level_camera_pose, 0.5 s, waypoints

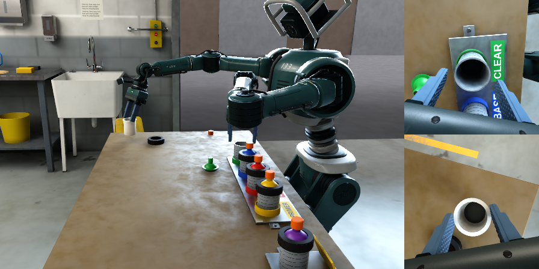R -301 388 1512, -31 93 -22, -57 0 82, 56. L 146 392 1243, 2 100 10, 98 1 -21, 73. Base. Camera 490, 0 29 96, 100 -1 0
R425597628469593478443500582056 L536598561502600510598501479073 B500500500

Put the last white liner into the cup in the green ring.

R468589607475593472426501567055 L532583524498600504594501533073
